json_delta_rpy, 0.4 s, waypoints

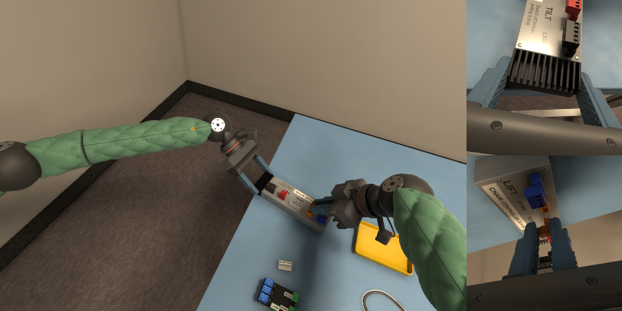R 729 -636 72, 23 57 -79, -93 38 0, 14. L 807 -485 19, -31 -76 -58, -93 37 0, 70. Camera 344 -508 637, 65 16 -74, 26 -97 2

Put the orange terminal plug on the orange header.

{"right": {"position": {"x": -0.6, "y": -0.7, "z": -8.8}, "grip": 0.00}, "left": {"position": {"x": 0.1, "y": 0.0, "z": 0.3}, "rotation": {"roll": -0.3, "pitch": 0.3, "yaw": 0.0}, "grip": 0.54}}
